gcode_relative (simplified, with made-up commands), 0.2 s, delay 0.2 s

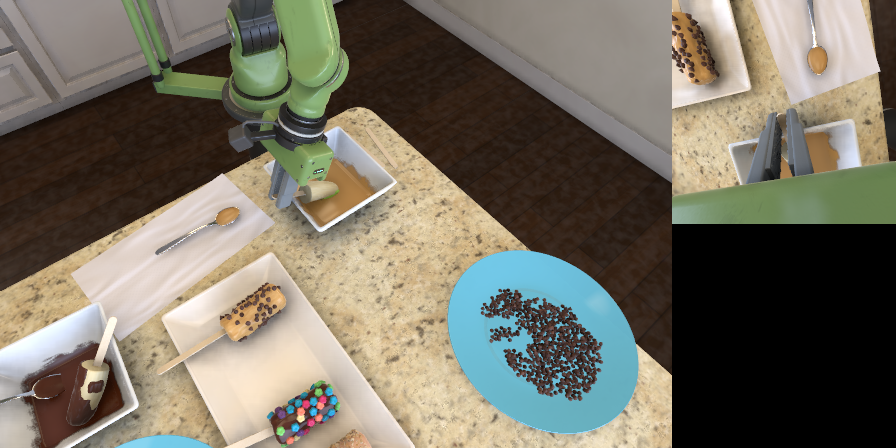R 303 98 63, 24 -25 -94, -71 -71 0, 10. Camera 673 228 608, -54 -6 -84, -13 99 2

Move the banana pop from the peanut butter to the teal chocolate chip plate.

G91 G1 X0.5 Y-0.5 Z10.3 A2.3 B2.2 C0.0 S9.0
